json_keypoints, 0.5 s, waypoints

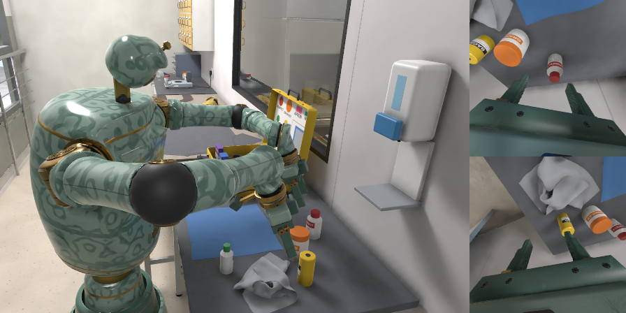R 533 -146 176, 34 7 -94, -21 98 0, 64. L 586 130 153, 42 -5 -91, 14 99 1, 75. Base. Camera 480 -824 663, -11 92 -38, 99 13 3
{"right": {"points": [492.1, -154.5, 288.4, 541.9, -186.9, 175.9, 523.9, -104.4, 175.8]}, "left": {"points": [535.9, 136.3, 261.6, 592.5, 177.0, 153.0, 579.0, 83.1, 152.2]}, "base": [0.0, 0.0, 0.000]}

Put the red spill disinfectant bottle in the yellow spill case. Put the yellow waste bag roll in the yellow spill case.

{"right": {"points": [525.2, -81.6, 256.4, 575.7, -115.5, 143.9, 556.1, -29.3, 143.8]}, "left": {"points": [548.3, 162.0, 248.8, 604.7, 203.5, 140.4, 592.2, 109.5, 139.3]}, "base": [0.0, 0.1, 0.000]}
